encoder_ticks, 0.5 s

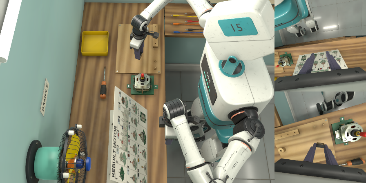R joints 88 78 -97 116 -94 82 -108, 379 -369 83, 0 0 -100, 54 84 0, 35. L joints 109 48 -79 121 -66 103 -112, 339 177 283, 0 0 -100, 16 99 0, 51. Torso joints 371. Base. Camera 526 628 1578, -6 -46 -89, -99 14 -1
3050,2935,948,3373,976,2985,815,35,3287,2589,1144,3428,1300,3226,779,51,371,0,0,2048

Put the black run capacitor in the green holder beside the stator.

3061,2907,978,3401,995,3022,1105,24,3287,2589,1144,3428,1300,3225,779,51,371,0,0,2048
